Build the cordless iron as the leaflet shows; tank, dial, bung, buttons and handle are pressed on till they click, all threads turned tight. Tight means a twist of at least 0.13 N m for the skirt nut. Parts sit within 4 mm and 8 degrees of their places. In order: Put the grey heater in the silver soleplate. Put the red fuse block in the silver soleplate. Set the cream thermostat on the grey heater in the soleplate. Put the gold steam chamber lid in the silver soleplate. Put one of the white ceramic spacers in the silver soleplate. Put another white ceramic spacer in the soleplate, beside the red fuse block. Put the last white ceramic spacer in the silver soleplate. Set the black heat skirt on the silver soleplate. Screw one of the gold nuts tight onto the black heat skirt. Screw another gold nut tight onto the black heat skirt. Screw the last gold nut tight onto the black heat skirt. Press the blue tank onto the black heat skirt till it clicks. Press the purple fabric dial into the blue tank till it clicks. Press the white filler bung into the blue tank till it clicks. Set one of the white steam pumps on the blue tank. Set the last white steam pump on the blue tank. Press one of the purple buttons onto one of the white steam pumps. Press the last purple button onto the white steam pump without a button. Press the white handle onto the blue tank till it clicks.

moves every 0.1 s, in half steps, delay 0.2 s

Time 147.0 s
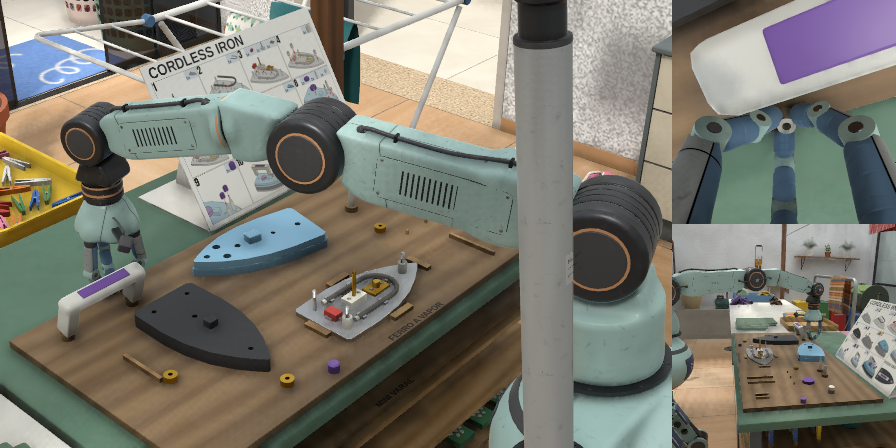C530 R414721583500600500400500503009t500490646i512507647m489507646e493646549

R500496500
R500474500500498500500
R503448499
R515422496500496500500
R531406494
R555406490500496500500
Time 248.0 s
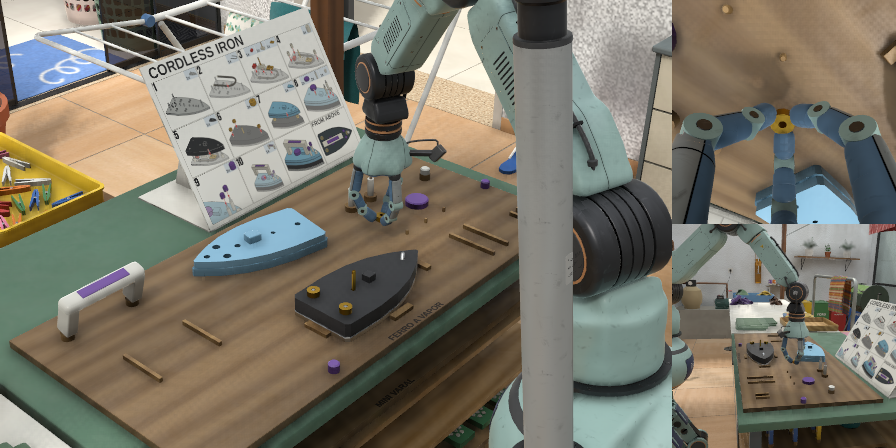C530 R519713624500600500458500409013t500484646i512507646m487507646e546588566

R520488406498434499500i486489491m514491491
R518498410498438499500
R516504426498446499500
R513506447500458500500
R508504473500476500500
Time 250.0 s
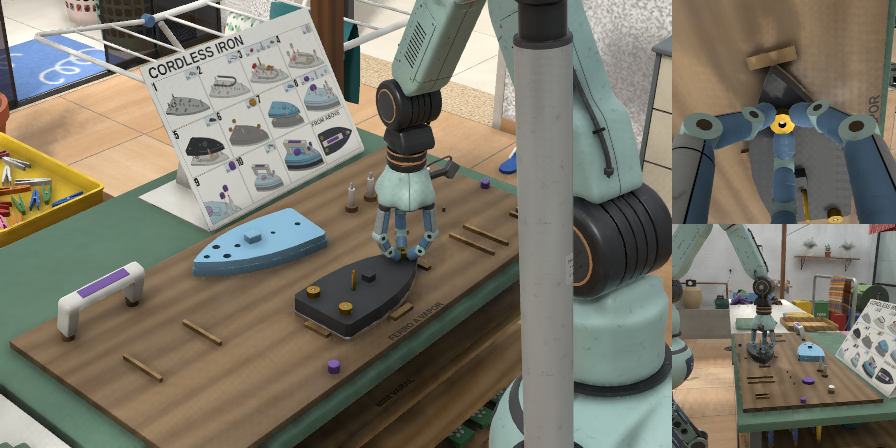C530 R526713595500600500498500400013t500484646i512506646m488507646e549578553

R500502500500612500500
R500502500500612500500
R500502500500612500500
R500502500499612502500m512489492
R500502500499612502500
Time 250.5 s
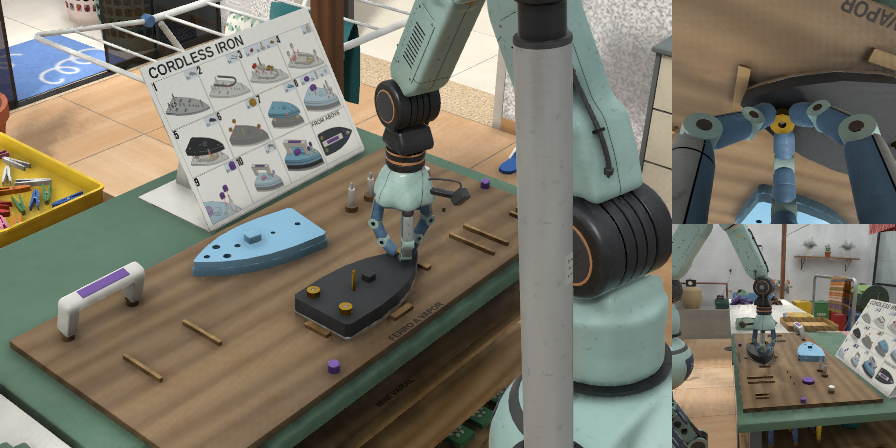C530 R525713595500600500413500451013t500484646i512506646m488507646e549578553

R500502500500612500500
R500502500500610500500
R500502500500612500500
R500502500500612500500
R500502500499612502500
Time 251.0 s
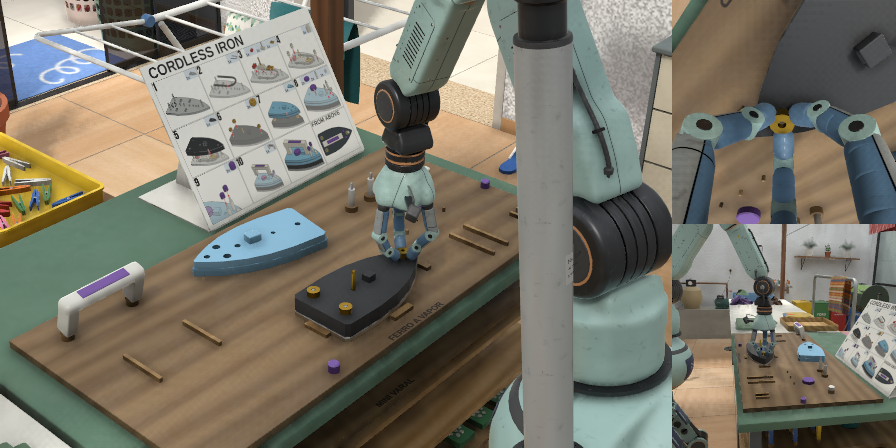C530 R525713595500600500420500559013t500484646i512506646m487507646e549578553

R500502500501612503500
R500502500500612500500
R500502500500610500500
R500502500500610500500
R500502500500612500500
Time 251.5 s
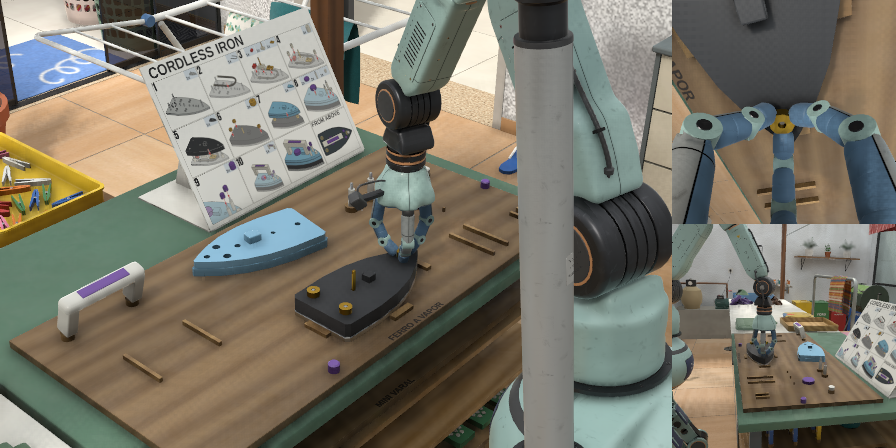C530 R526713595500600500501500600013t500484646i512506646m487507646e549578553

R500502500500614500500
R498502499502612501500
R498502499502612501500
R498502499500610500500
R500502500499612502500
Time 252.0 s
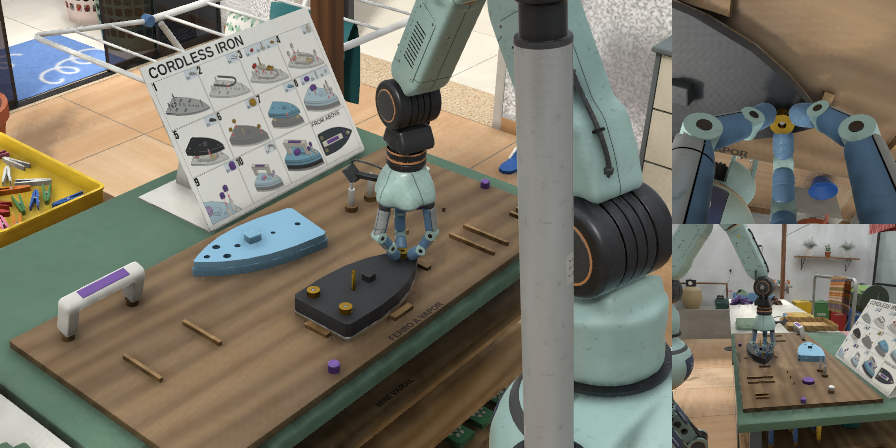C530 R526713595500600500592500540013t500484646i512506646m487507646e549578553

R498502499502612501500
R498502499500612500500
R498502499500604500500t500510495i490491494m509491494
R500502500500564500500t500504498i496497498m503497498
R500502500500522500500t500499500i501501500m499500500
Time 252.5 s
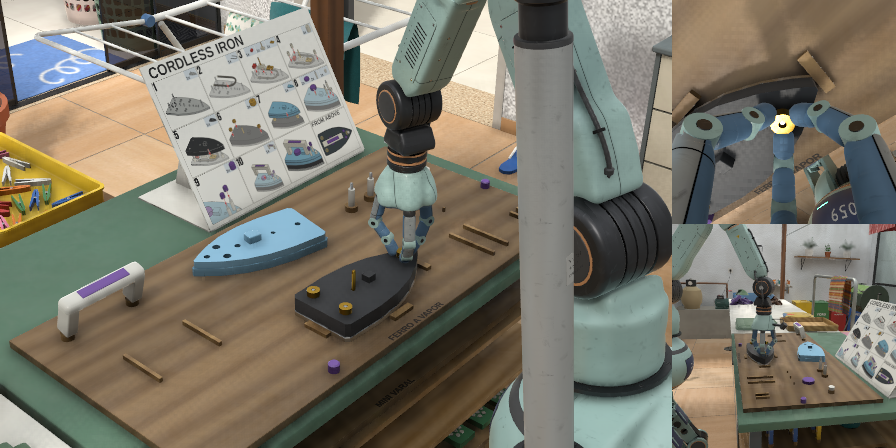C530 R526713595500600500581500441013t500484646i512506646m487507646e549578553

R500502500500504500500t500497500i503502500m497501500
Rt500496500i504502500m496502500
hold
Ri503502500
Ri502502500m499501500
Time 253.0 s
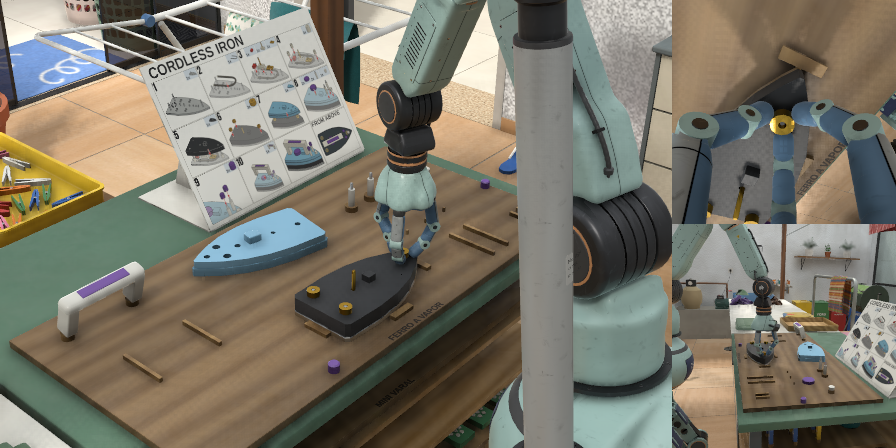C530 R526714595500600500568500427019t500481646i515508646m485508646e549578553

R500500500500492500500m499501500
R497498501500454500500t500499500i501501500
R497498501500412500500
R498498499500394500500
R500500500500388500500
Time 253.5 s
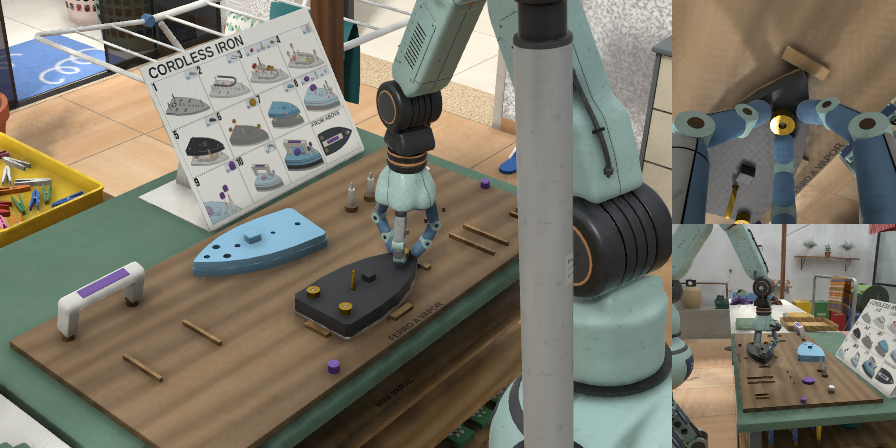C530 R526714595500600500578500438025t500479646i518510646m482510646e549578553

R500500500500388500500
R500500500500390500500
R500500500500388500500
R500500500501390498500
R500500500501388498500
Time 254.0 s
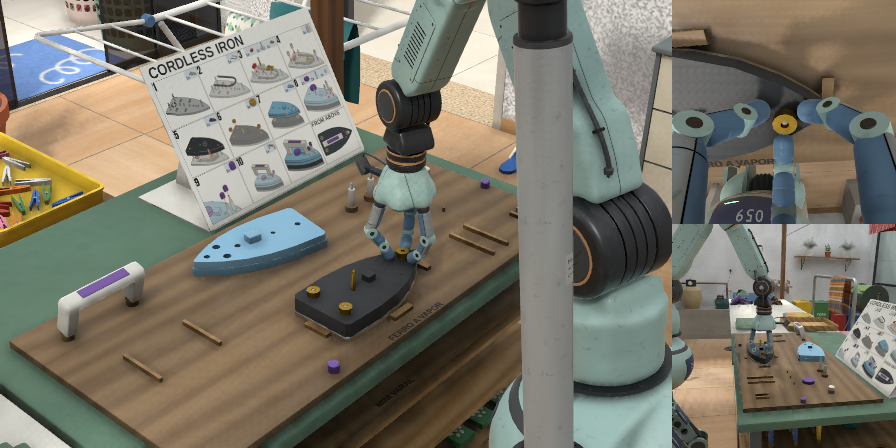C530 R526713595500600500590500544026t500479646i518510646m482510646e549578553

R500500500500388500500
R500500500500390500500
R500500500500390500500
R500500500498390499500
R500500500499390497500
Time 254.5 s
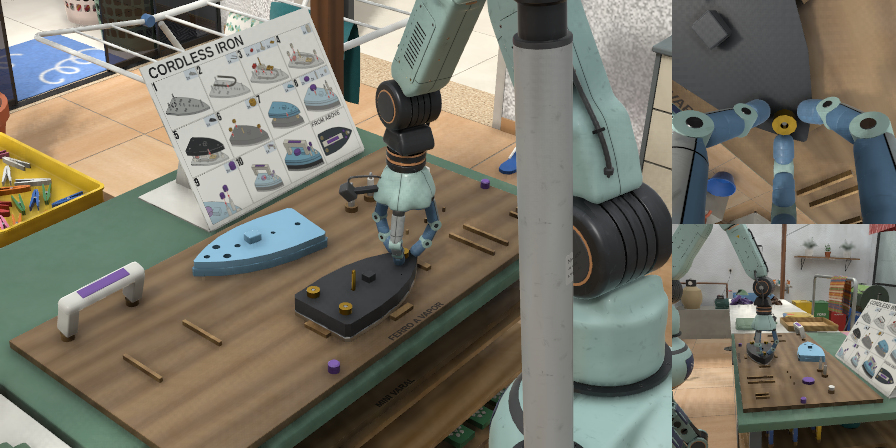C530 R526713595500600500507500600026t500479646i518510646m482510646e549578553

R500500500500390500500
R500500500500388500500
R500500500500388500500
R499502502500388500500
R499500502501388498500
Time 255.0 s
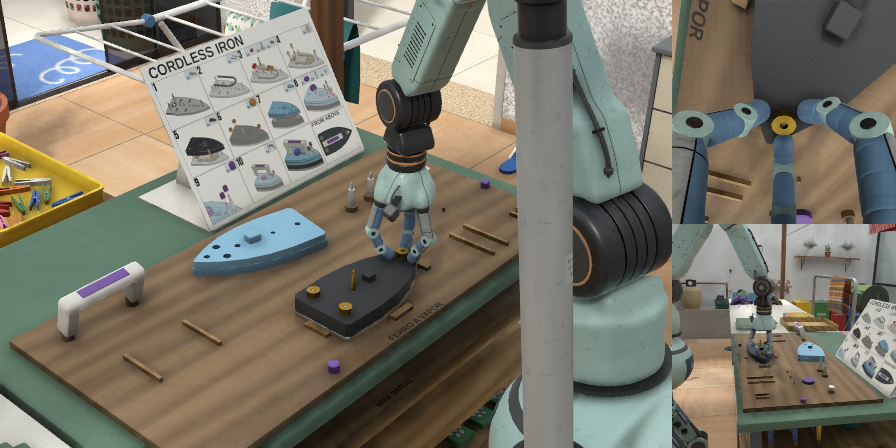C530 R526713595500600500424500565026t500479646i518510646m482510646e549578553

R500500500501388498500
R500500500500388500500
R500500500500390500500
R500500500500390500500
R500500500500388500500
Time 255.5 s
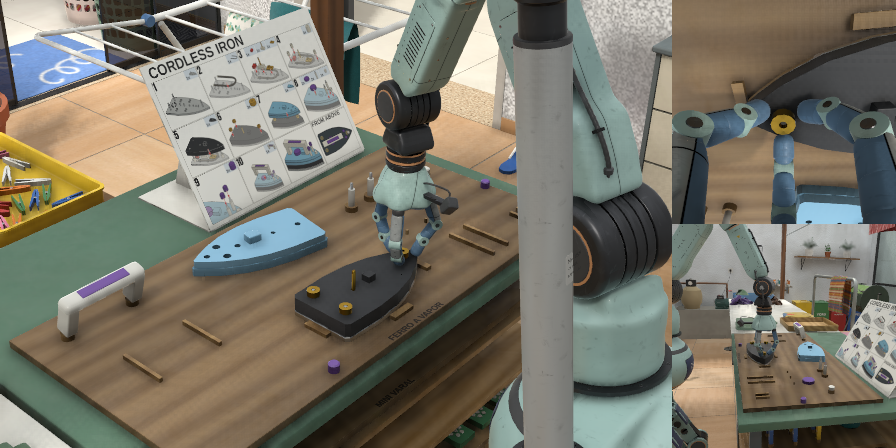C530 R526713595500600500406500466026t500479646i518510646m482510646e549578553

R500500500501388498500
R500500500501388498500
R500500500500388500500
R500500500500396500500
R500500500500434500500
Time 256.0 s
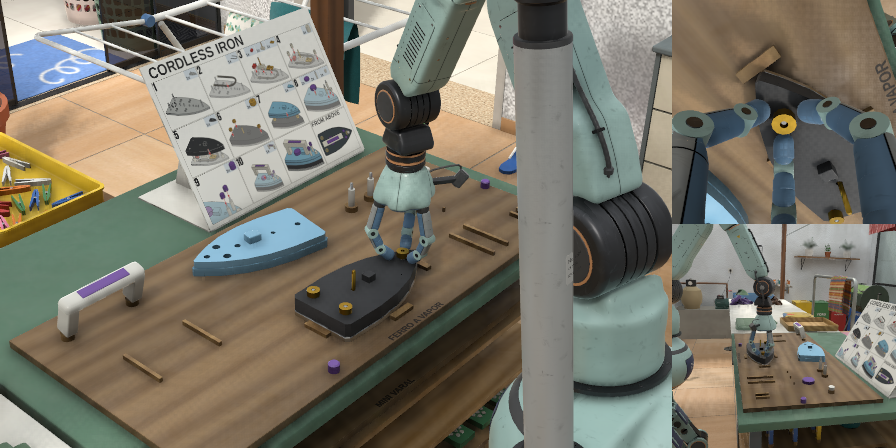C530 R526713595500600500492500400026t500479646i518510646m482510646e549578553

R500500500500476500500
hold
hold
Rt500504500i496498500m504498500
hold
Rt500504500i496498500
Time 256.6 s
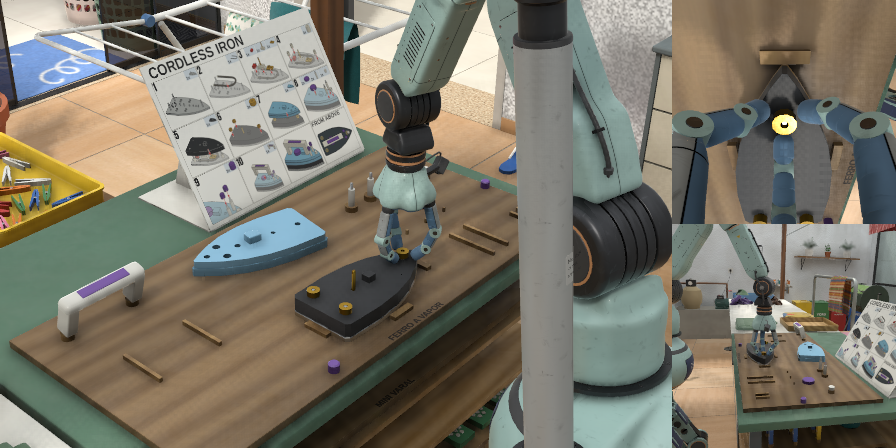C530 R526713595500600500531500405026t500479646i518510646m482510646e549578553

Rt500501500i499499500m501500500
Rt500503499i495497498m505497498
Rt500507497i491494495m508495496
R500500500500524500500t500504499i494496497m505497498
R500500500500570500500t500503499i494497497m505498498
R500498500500602500500t500504498i492497496m506496497
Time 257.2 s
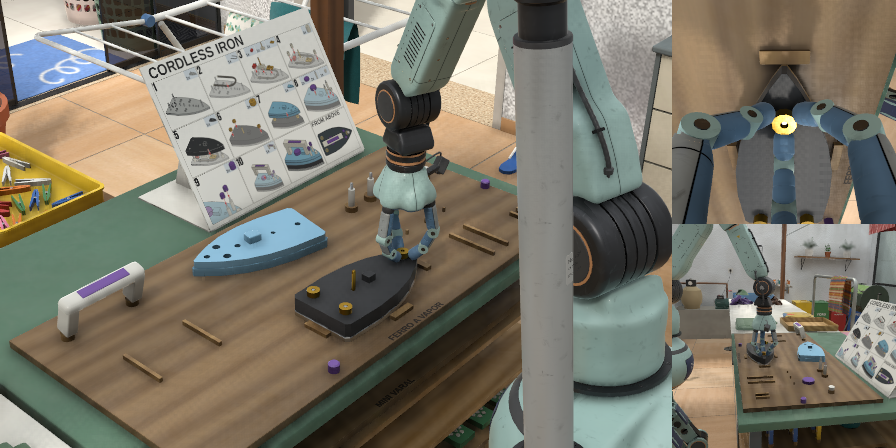C530 R526714595500600500529500404015t500484646i514508646m487507646e549578553

R500498500500610500500t500505497i491497496m507495496
R500500500500610500500t500506497i489496495m508494495
R500500500500610500500t500507496i488496494m509493494
R500498500500612500500t500508496i487495493m511492493
R500498500500612500500
